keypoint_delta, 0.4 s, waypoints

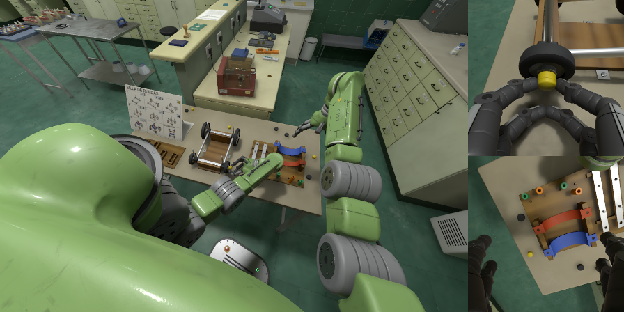R 344 528 447, 0 100 0, -82 0 57, 126, tips 18 -74 147, 18 74 147, -18 74 147, -18 -74 147. L -3 765 430, -74 63 21, 27 0 96, 16, tips 18 16 146, 18 -16 146, -18 -5 142, -18 5 142. Base. Head 30 55. Camera 798, 0 83 56, 100 0 0

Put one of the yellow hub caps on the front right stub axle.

R500500500r500500500 L499500500502500504500500496t500502500i500499500m500499500r500502500 B500500500
